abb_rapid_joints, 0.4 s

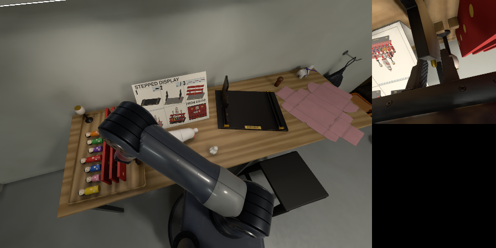R joints -70 67 84 75 -42 -35, 390 498 106, 78 27 -57, -32 95 0, 24. Torso joints 573. Base. Head 6 57. Camera 10 163 825, 54 6 -84, 10 -99 0
MoveAbsJ [-70.3,66.5,83.7,75.5,-41.6,-35.4], vmax, fine, tool0;
g_MoveTo 23.7;
Set_torso [572.6];
Set_base [0.0,0.0,0.0];
Set_head [6.0,57.0];

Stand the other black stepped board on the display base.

MoveAbsJ [-68.1,69.8,79.5,74.2,-40.2,-36.3], vmax, fine, tool0;
Set_base [-0.2,-0.2,0.0];
